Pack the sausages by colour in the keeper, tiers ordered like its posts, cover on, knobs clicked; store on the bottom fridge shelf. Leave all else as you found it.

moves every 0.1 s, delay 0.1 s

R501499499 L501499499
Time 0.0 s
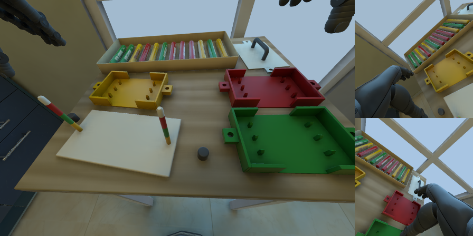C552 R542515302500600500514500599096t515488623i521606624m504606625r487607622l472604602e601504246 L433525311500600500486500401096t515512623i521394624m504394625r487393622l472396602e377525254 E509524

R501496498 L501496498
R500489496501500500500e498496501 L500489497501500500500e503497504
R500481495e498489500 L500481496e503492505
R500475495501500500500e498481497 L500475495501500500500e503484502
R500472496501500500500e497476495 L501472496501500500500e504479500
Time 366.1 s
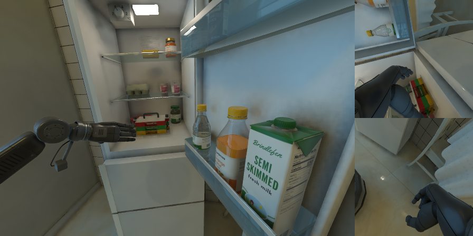C518 R604685251498596473502527596020t515523624i515571625m506543574r490540566l478539559e633575193 L433561375496551586400497496096t515516620i521390622m504389623r487389619l472391599e373566277 E519509

R509450519504486500500 L447495488499497500500
R509452520504485501500 L446496488500497500500
R508454523504484501500 L447497489500497500500
R508455527505483502500 L447498490500497500500
R507457529505482503500 L447500491499497500500
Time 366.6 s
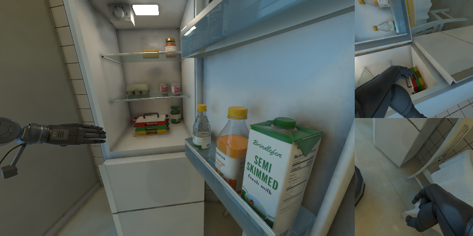C518 R610658263504598482476519595020t515523624i515571625m506543574r490540566l478539559e631569182 L403559369491551585400498491096t515516620i521390622m504389623r487389619l472391599e367559259 E519509

R507457530506482503500 L446500491500497501500
R507458530506482503500 L447500491500497501500
R507457530506482503500 L447499490500496500500
R504458528505482504500 L448499490499496500500
R500459525505483505500 L451499491
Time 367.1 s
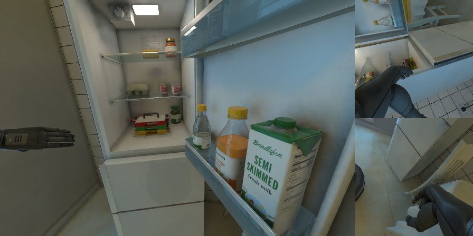C518 R613634279503600494445507583020t515523624i515571625m506543574r490540566l478539559e632568188 L374559364487551585401498486096t515516620i521390622m504389623r487389619l472391599e366558251 E519509

R493462520505484505500 L463500494500498500500
R486463515505485506500 L474500496
R481464512505485507500 L488499497
R478464510505485508500 L497498499500499501500
R477464510505486508500 L501499500
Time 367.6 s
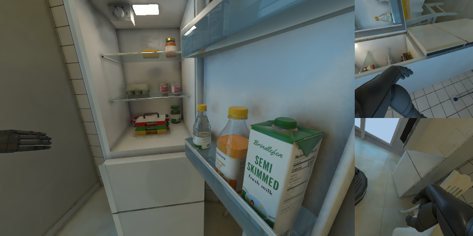C518 R608613290493600504423493563020t515523624i515571625m506543574r490540566l478539559e634566199 L355559360484552584401498483096t515517620i521390622m504389623r487389619l472391599e366559253 E519509

R478464510505486508500e500492520
R478465510505486508500e500491521 Le500503500
R480468509505487508500e499492521
R484475507504489506500
R489482505503493504500
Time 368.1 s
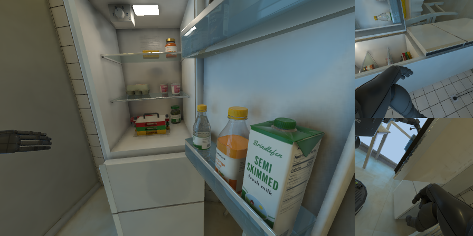C518 R595594295477597509411475539020t515523624i515571625m506543574r490540566l478539559e634562209 L355559360483552584402497482096t515517620i521390622m504389623r487389619l472391599e366560253 E519509

R495492502501497502500
R500498500500499501500
hold
hold
hold
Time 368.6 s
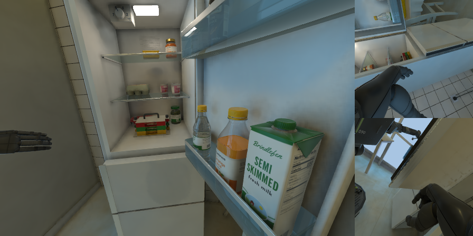C518 R592590297473596510410471532020t515523624i515571625m506543574r490540566l478539559e634562212 L355559361483552584402497482096t515517620i521390622m504389623r487389619l472391599e366560253 E519509

hold
hold
R502500500
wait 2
R496500497
R490500494500500501500
R486500491500501501500
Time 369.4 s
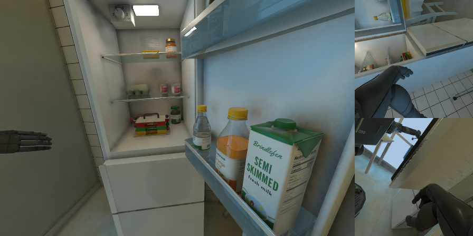C518 R591590296473596510410471532020t515523624i515571625m506543574r490540566l478539559e634562212 L355559361483552584402497482096t515517620i521390622m504389623r487389619l472391599e366560253 E519509

R483500490501501502500
R482500491501501502500
R483500492
R485500495500501501500
R487500496
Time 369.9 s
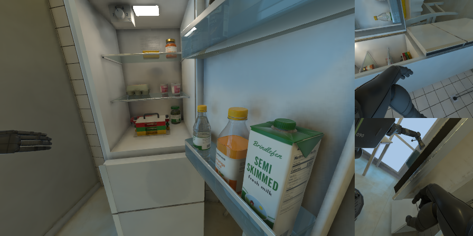C518 R582590293471595511411469533020t515523624i515571625m506543574r490540566l478539559e634563208 L355559361483552584402497482096t515517620i521390622m504389623r487389619l472391599e366560253 E519509

R487500497500501501500
R484500497501501502500
R479500497
R475500497501501502500
R469499497501501502500
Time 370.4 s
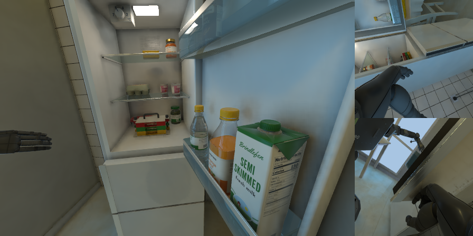C518 R573590291469594512412467535019t515523624i515570625m506543574r490540566l478539559e634563208 L355559361483552584402497482096t515517620i521390622m504389623r487389619l472391599e366560253 E519509

R465498498501502502500e499494509
R460495499501502503500
R457492500501502503500
R455490500502502503500i499502500
R454490501502502504500e495486525
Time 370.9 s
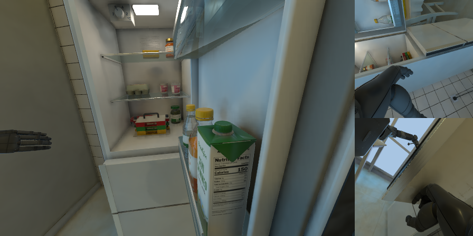C518 R552588290465593515415462537019t515523624i515569625m506543574r490540566l478539559e634560213 L355559360483552584402497482096t515517620i521390622m504389623r487389619l472391599e366560253 E519509

R454491504502503504500e492483530
R454493508502503504500e490481534
R455496511502502504500e484477539
R455499515502502504500
R456499518502503504500i500501500
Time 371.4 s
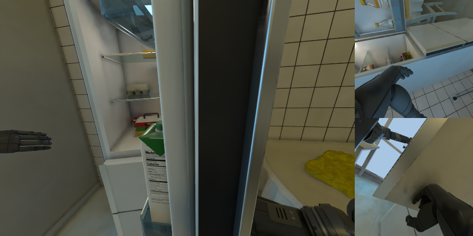C518 R524584295460589520420455539019t515523624i515570625m506543574r490540566l478539559e629551231 L355559360483552584402497482096t515517620i521390622m504389623r487389619l472391599e366560253 E519509

R458499519502503504500i500501501
R465498516501502503500e451433525
R473496514501502503500e444429515
R478494518502503502500e446445512
R474494521502503503500e449464516
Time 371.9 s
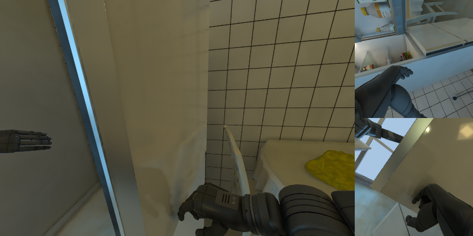C518 R504584304456587523424450541020t515523624i515571626m506543574r490540566l478539559e607523248 L356559360483552584402497482096t515517620i521390622m504389623r487389619l472391599e366560253 E519509

R470494525502503504500
R469495528503503503500
R471495528503503503500e466500522
R473496528502503504500i500502500e474508523
R477499527502502504500e476509521
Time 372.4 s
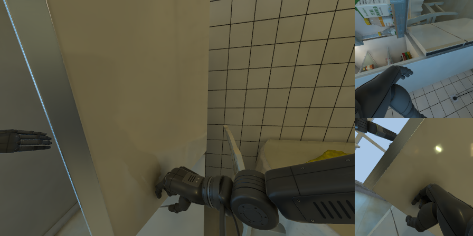C518 R488581319453583529429444543018t515523624i515568626m506543574r490540566l478539559e585513258 L356559360483552584402497482096t515517620i521390622m504389623r487389619l472391599e366560253 E519509

R487499517i499503499
R497500505
Ri499500500
R502499498i500499500
hold
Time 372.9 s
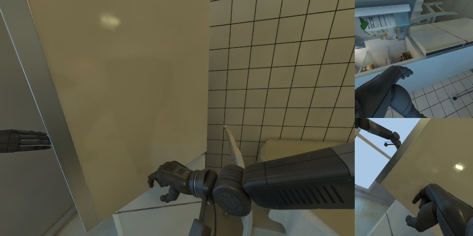C518 R483581325451581531431442543020t515523624i514572625m506543574r490540566l478539559e580516264 L356559360483552584402497482096t515517620i521390622m504389623r487389619l472391599e366560252 E519509

hold
hold
hold
hold
R491500511501501501500
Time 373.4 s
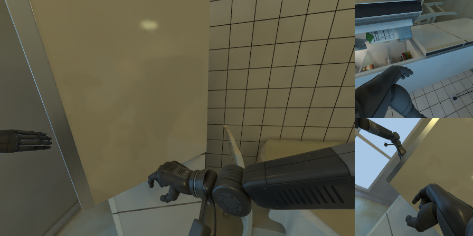C518 R483581325451581531431442543019t515523624i515571625m506543574r490540566l478539559e579516264 L356559360483552584402497482096t515517620i521390622m504389623r487389619l472391599e366560252 E519509

R481501523501502502500
R477503526501502503500
R478504522502502503500e479515517
R478506517502502503500e481518517
R478508513502502502500e482519516
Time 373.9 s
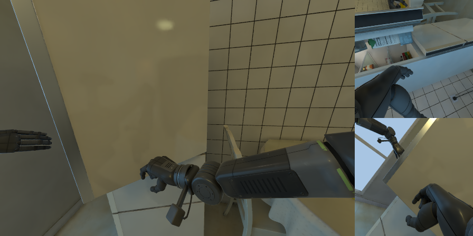C518 R474583335449579533434439544019t515523624i515571625m506543574r490540566l478539559e571522271 L356559360483552584402497482096t515517620i521390622m504389623r487389619l472391599e367560252 E519509

R477509512502502502500e482520515
R478509512502502502500e480520514
R480508513502502502500e483522513
R483507514502502502500e486523512
R489504515502502502500i500502501e490523511
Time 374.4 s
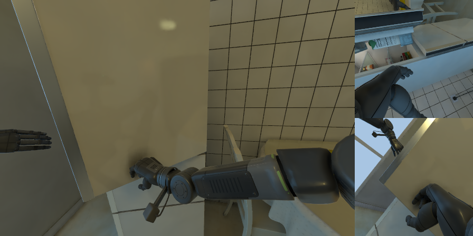C518 R460588344447576538438435544018t515523624i515567624m506543574r490540566l478539559e563533279 L356559360483552584402497482096t515517620i521390622m504389623r487389619l472391599e367560252 E519509

R492502518501502502500e493525510
R495501519501501502500i500503501e494525509
R497499519501501502500e496524507
R498498518502502502500e496523506
R498499516i500499500
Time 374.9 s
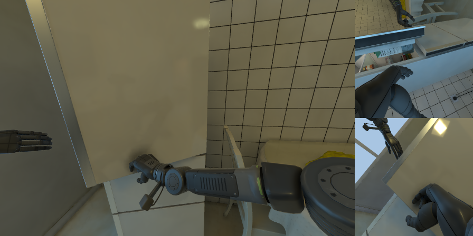C518 R456590354446573541441432544020t515523624i515571626m506543574r490540566l478539559e560546284 L356560360483552584402497482096t515517620i521390622m504389623r487389619l472391599e367560252 E519509

R499498515501501502500
R499498514501501502500
R500499513501501501500
R500498512502501501500
R500499512
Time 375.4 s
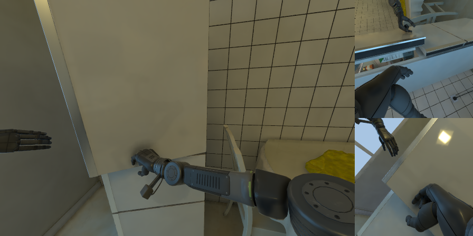C518 R455589363445571543444430544019t515523624i515570626m506543574r490540566l478539559e558556286 L356559360483552584402497482096t515517620i521390622m504389623r487389619l472391599e367560252 E519509

R500499511501501502500i499501500
R501499510
R502499509501501501500
R502499508
R501498508501501501500
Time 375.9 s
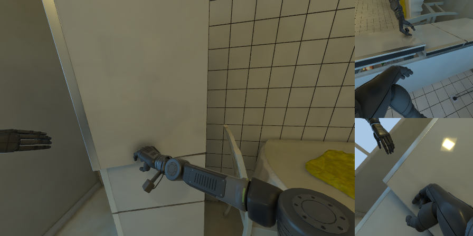C518 R455589369444570545446428544019t515523624i515571626m506543574r490540566l478539559e555565286 L356559360483552584402497482096t515517620i521390622m504389623r487389619l472391599e367560252 E519509

R501498507501501501500
R501499507501501501500
R502498508501501501500
R502499508
R502499506
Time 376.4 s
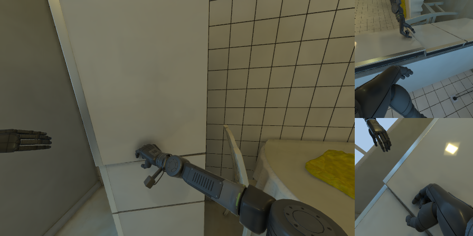C518 R456589374444568547448427543019t515523624i515571626m506543574r490540566l478539559e552571286 L356559360483552584402497482096t515517620i521390622m504389623r487389619l472391599e367560252 E519509

R501499503501501501500
hold
R501498499500500500500
hold
R500498498
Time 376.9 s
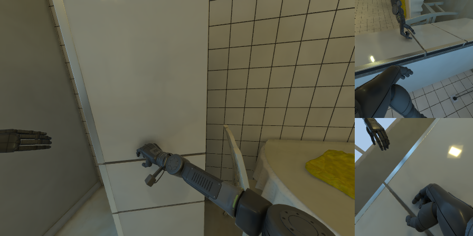C518 R456589376444568547448426544019t515523624i515571626m506543574r490540566l478539559e550574286 L356559360483552584402497482096t515517620i521390622m504389623r487389619l472391599e367560252 E519509

hold
hold
R505498492
R510498485
R516498478
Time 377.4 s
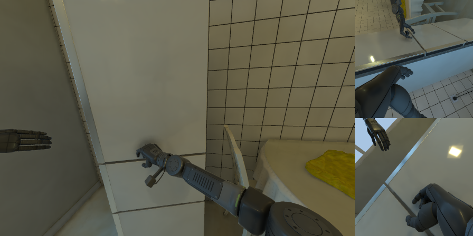C518 R457589374444568548448426544019t515523624i515571626m506543574r490540566l478539559e552573286 L356559360483552584402497482096t515517620i521390622m504389623r487389619l472391599e367560252 E519509

R518498472
R521499468e531468495
R522500468e531475492
R522500468
R519499471
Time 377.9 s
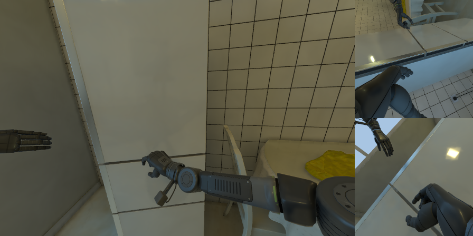C518 R468589359444567548449426544019t515523624i515571626m506543574r490540566l478539559e569557284 L356559360483552584402497482096t515517620i521390622m504389623r487389619l472391599e367560252 E519509

R515498476
R511499483
R506499490
hold
hold
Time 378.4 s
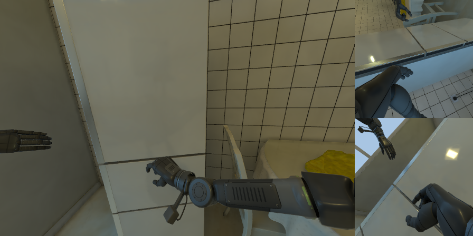C518 R473589350444568548448426544019t515523624i515571626m506543574r490540566l478539559e578549281 L356559360483552584402497482096t515517620i521390622m504389623r487389619l472391599e366560252 E519509

hold
hold
hold
R501498499
hold
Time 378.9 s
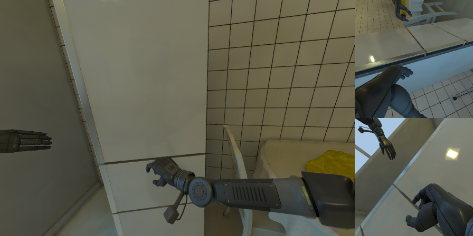C518 R473589350444568547448426544019t515523624i515571626m506543574r490540566l478539559e578549281 L356559360483552584402497482096t515517620i521390622m504389623r487389619l472391599e366560252 E519509

hold
R500498499
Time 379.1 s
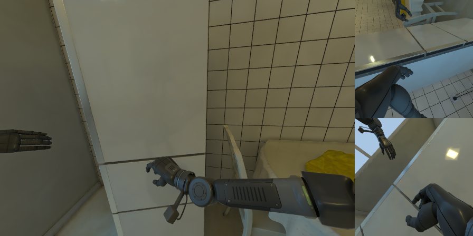C518 R473589350444568547448426544019t515523624i515571626m506543574r490540566l478539559e578549281 L356559360483552584402497482096t515517620i521390622m504389623r487389619l472391599e366560252 E519509

done
